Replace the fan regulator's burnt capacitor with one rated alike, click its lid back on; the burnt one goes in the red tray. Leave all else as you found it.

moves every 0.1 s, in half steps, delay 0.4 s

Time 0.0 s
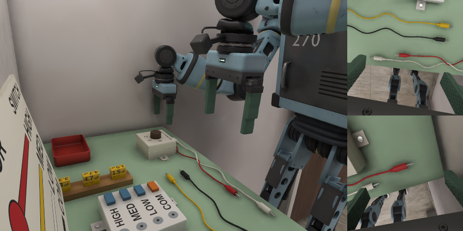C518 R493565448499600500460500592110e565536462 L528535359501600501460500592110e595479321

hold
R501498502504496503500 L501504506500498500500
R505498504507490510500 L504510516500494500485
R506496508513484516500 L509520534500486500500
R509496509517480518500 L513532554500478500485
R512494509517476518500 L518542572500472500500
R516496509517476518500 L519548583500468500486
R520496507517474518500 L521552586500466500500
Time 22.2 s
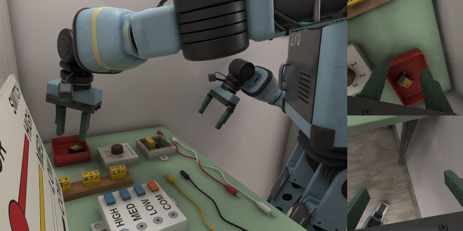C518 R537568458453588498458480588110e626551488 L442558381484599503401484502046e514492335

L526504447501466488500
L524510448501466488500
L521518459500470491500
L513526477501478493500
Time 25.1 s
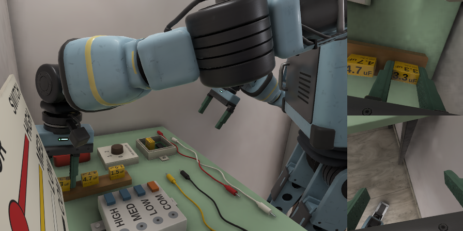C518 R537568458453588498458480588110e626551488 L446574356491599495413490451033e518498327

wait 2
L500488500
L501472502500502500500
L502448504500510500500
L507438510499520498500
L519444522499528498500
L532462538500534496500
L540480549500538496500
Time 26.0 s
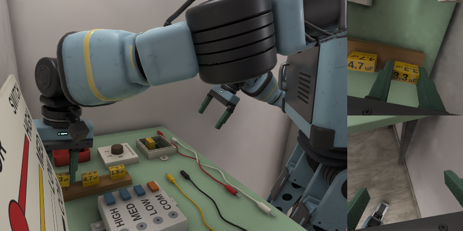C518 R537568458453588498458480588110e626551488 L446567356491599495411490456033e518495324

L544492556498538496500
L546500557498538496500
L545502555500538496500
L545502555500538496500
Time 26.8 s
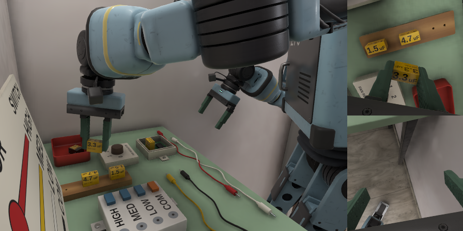C518 R537568458453588498458480588110e626551488 L462559375493600498400493505033e518492321

L545500555500538496500
L545500555499538498500
L545500555499538498500
L545500555500538496500
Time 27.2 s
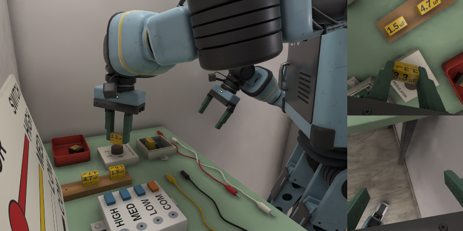C518 R537568458453588498458480588110e626551488 L472559387495600499406495533033e517493324

L545500555500538496500
L545502555498538496500
L545502555499536498500
L545502555499536498500
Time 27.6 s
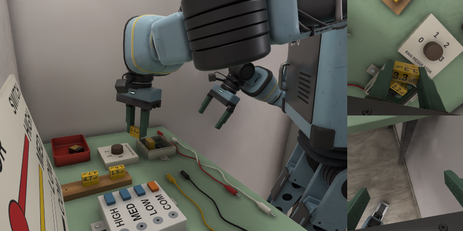C518 R537568458453588498458480588110e626551488 L482559399497600500419497559033e516494329

L543506550501536497500
L530516534501528497500
L513524516499518498500
L505518504
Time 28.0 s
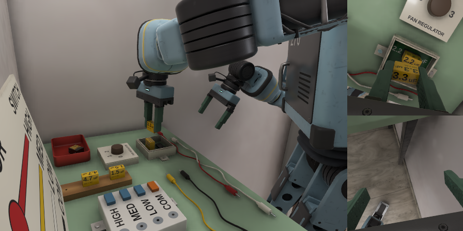C518 R537568458453588498458480588110e626551488 L493560412499600500441499581033e515494337

hold
L500500500
hold
L497502499
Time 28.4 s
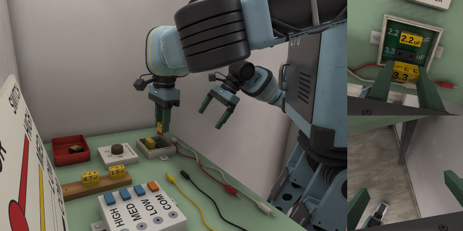C518 R537568458453588498458480588110e626551488 L496564416500600500451500587033e515496341

L497514499503500501500
L497528499
L497538499503500501500
L500542500
L500536500
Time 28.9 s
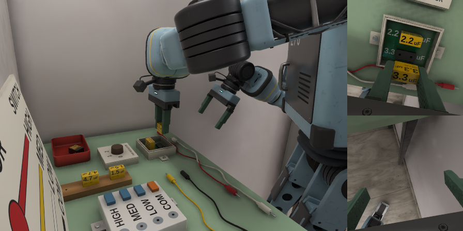C518 R537568458453588498458480588110e626551488 L496565416500600501451499587033e515497341

L500524500
L500516500
L500516500
L500510500
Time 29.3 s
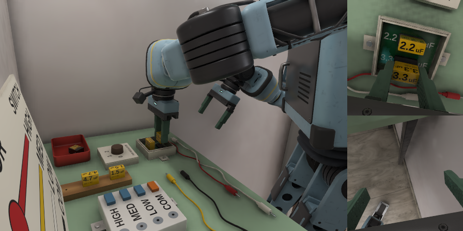C518 R537568458453588498458480588110e626551488 L495573415499600502451498587033e516501342

hold
hold
hold
L498500501
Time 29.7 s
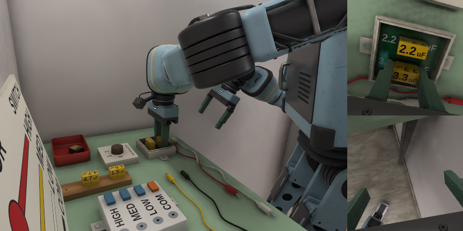C518 R537568458453588498458480588110e626551488 L496575416500600502451498587033e517502342

hold
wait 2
L500500500500500500500
hold
hold
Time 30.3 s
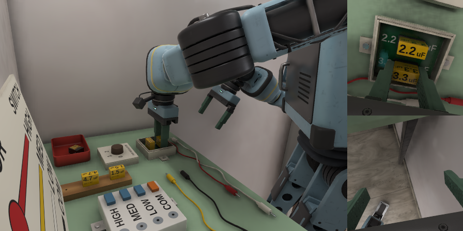C518 R537568458453588498458480588110e626551488 L496575416500600501451499587033e517502342

hold
R500500500 L500500500500500500513
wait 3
L500498500
L500494500
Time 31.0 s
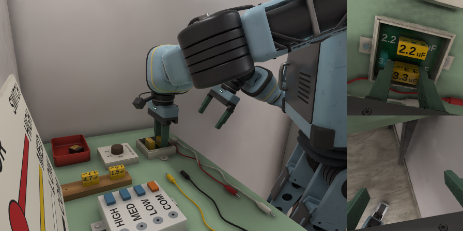C518 R537568458453588498458480588110e626551488 L495575416500600501451499587044e517502342

L500484500501500502500
L500464500
L496446497
L487440493
L474448485499500498506
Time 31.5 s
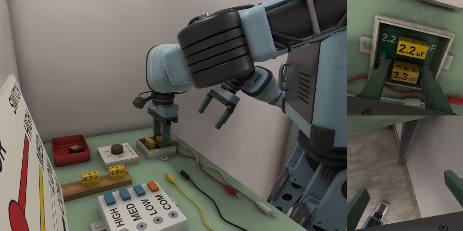C518 R537568459453588498458480588110e626551488 L495574416500600501451498587046e517501342

L453464471
L434480461497500499500
L421492454
L423502453
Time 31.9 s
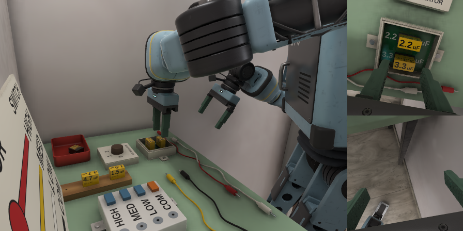C518 R537567459453588498458480588110e626551488 L494563414499600502451498587046e515495339

L434512461
L451518472499500498500
L474522485
L490522494498500501500
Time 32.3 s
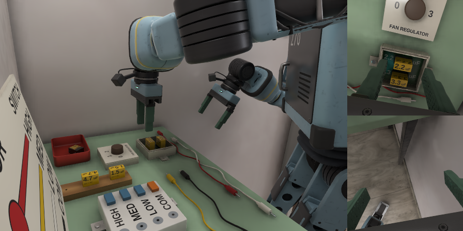C518 R537568458453588498458480588110e626551488 L479559406500600501451499587052e514492337

L500514500
hold
hold
hold
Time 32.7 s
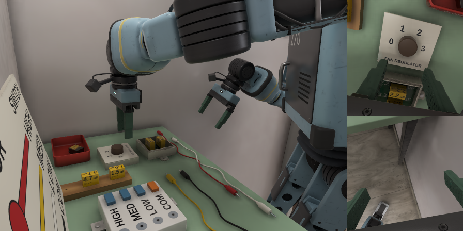C518 R537568459453588498458480588110e626551488 L470563401501600500451500587052e514493339

L489508492
L482518487
L482532487
L484542491
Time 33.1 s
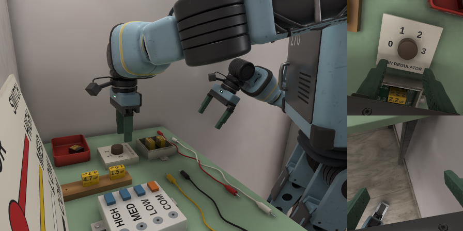C518 R537568458453588498458480588110e626551488 L470564401500600500451500587052e514494339

L490538494
L496526497
L500512500501500502500
hold
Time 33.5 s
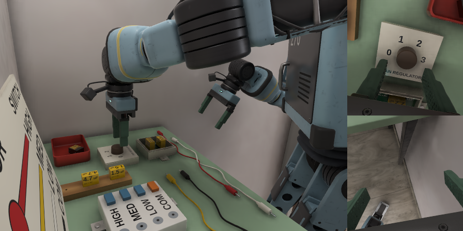C518 R537568458453588498458480588110e626551488 L467569399500600500451500587052e515496341

hold
hold
L500500500500500500460
L500500500500500500460
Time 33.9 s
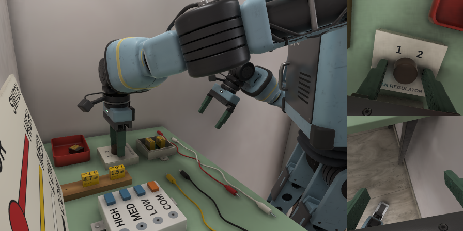C518 R537568459453588498458480588110e626551488 L466574398500600500451500587052e515498342

L500500500500500500460
L500500500500500500467
hold
hold
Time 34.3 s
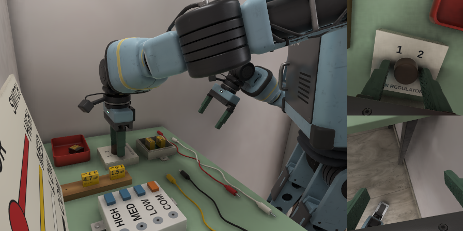C518 R537568459453588498458480588110e626551488 L466574398500600500451500587033e515498342

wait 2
L500488500
L500472500
L498452501
L501438502
L510434506
L523440513
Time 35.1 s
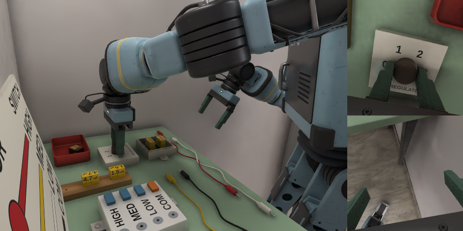C518 R537568459453588498458480588110e626551488 L466572398500600500451500587032e515496341

L546458527
L568474543
L584490550
L584500550
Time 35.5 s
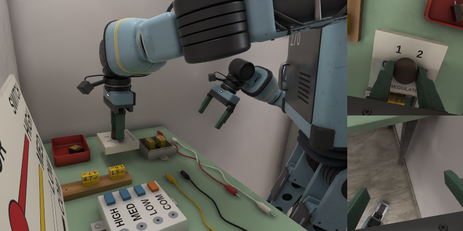C518 R536568458453588498458480588110e626551488 L468559399499600500451500587032e514491338

L570516542501500497500
L550530530
L526534515
L510528506
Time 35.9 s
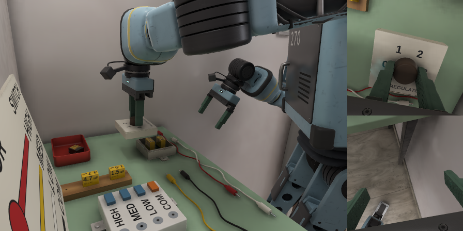C518 R537568459453588498458480588110e626551488 L483555408499600500451500587032e514491338

L501516502
hold
hold
L499500498
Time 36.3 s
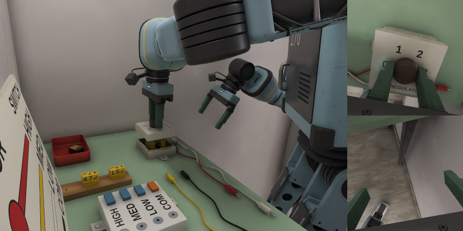C518 R537568459453588498458480588110e626551488 L492561413500600500451500587032e514494340

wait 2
L500510500
L500520500499500503500
L500524500
L500520500
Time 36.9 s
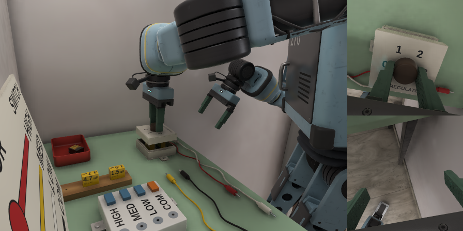C518 R537568458453588498458480588110e626551488 L492562413500600500451500587032e514495340

L500518500
L500516500
L500518500
L500520500
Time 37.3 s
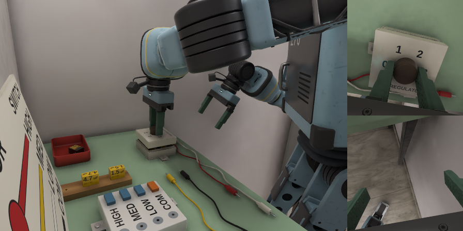C518 R537568459453588498458480588110e626551488 L492566413499600500451500587032e515497341

L500526500
L499530498
L499532498
hold
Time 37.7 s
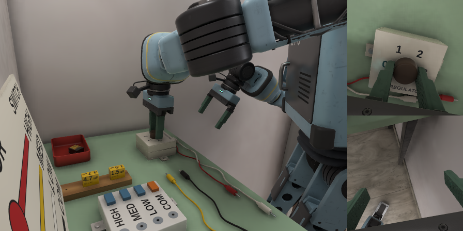C518 R537567458453588498458480588110e626551488 L492568413499600500451500587032e515497341

hold
hold
L499524498
L499514498
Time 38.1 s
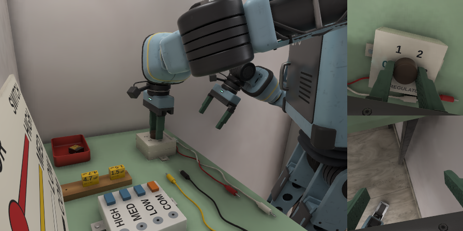C518 R537568458453588498458480588110e627551488 L492568413499600499451500587032e515497342

L499506498
L499498498
hold
hold
hold
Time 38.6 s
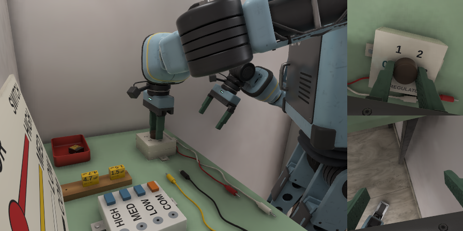C518 R537568459453588498458480588110e626551488 L492568413499600500451500587032e515498341

hold
L500500500
hold
hold
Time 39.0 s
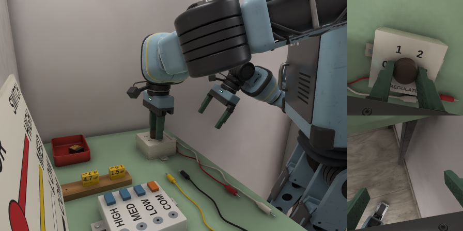C518 R536567459453588498458480588110e626551488 L492568413499600500451500587032e515498341

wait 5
L500500500500500500520
hold
hold
hold
L500502500500500500512
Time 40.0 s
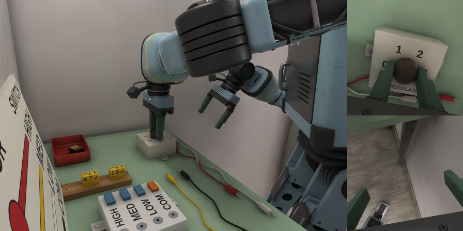C518 R536567459453588498458480588110e626551488 L492568413499600500451500587040e515497341

L500494500
L500480500500500500531
L502460499
L503442501499500498532
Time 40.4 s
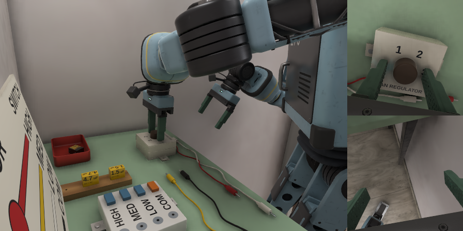C518 R537568459453588498458480588110e626551488 L492568413499600500451500587059e515497341

L510430506
L523424513
L535428520500500500500
L543436525
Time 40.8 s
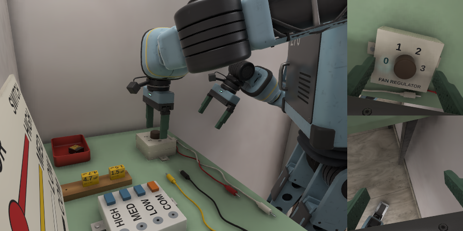C518 R536568459453588498458480588110e626551488 L492562413499600500451500587100e514494340

L540450524
L529468516
L515484508
hold
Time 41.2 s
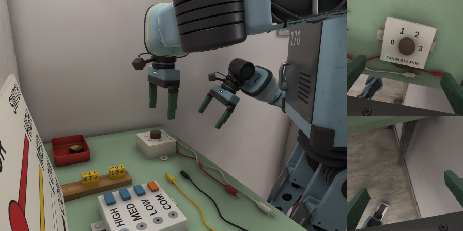C518 R537568458453588498458480588110e626551488 L499544417499600500451500587110e512487341

hold
hold
hold
hold
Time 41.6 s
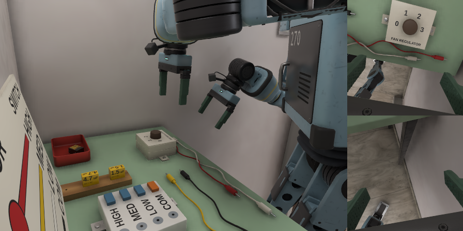C518 R537568459453588498458480588110e626551488 L503540419499600499451500587110e512485343

hold
hold
hold
hold
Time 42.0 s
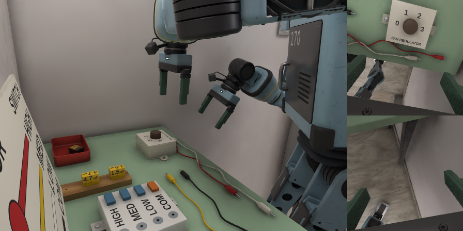C518 R537568459453588498458480588110e626551488 L503540419499600499451500587110e512485343

hold
hold
hold
